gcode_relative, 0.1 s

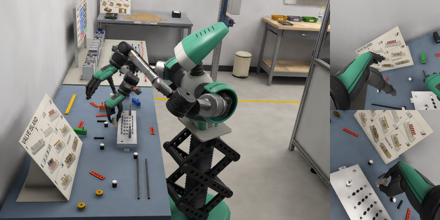R 482 -47 103, -1 1 -100, 99 15 -1, 7, tips 17 31 124, 15 62 125, 6 45 63, -10 43 56, -22 42 51. L 569 54 301, 0 0 -100, -100 0 0, 96, tips 15 12 123, 21 -106 124, 4 -106 125, -13 -107 122, -28 -104 102. Base. Camera 925 1389 897, -40 -80 -44, -91 42 7

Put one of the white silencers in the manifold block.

T1 G91 G1 X-1.5 Y22.0 Z-0.6 A0.1 B-0.1 C0.3 S0.0
T1 M100 (thumb) -0.4 -1.1 0.1
